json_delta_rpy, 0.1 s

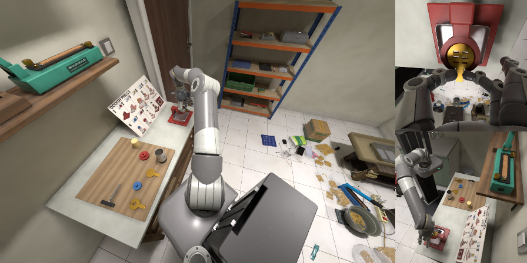R 623 -382 907, -15 0 -99, 44 -90 -7, 9, tips 0 -20 160, 30 95 176, 0 13 161, -30 95 176. Base. Camera -7 104 1627, 44 -43 -79, -71 -71 0

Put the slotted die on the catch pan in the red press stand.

{"arm": {"grip": 0.08, "thumb": {"thumb_x": 0.0, "thumb_y": -1.1, "thumb_z": 0.1}, "middle": {"middle_x": 0.0, "middle_y": 0.9, "middle_z": 0.0}}}
